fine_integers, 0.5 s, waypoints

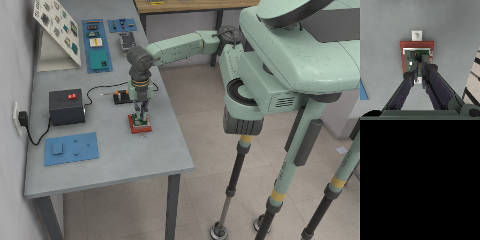R 505 -256 46, 0 0 -100, -100 0 0, 6. Base. Camera 661 719 921, -23 -70 -67, -97 25 6
50485,-25627,4556,-22178,22203,22,590,0,0,0

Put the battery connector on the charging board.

50488,-25591,3280,-22177,22199,23,11,1,0,0
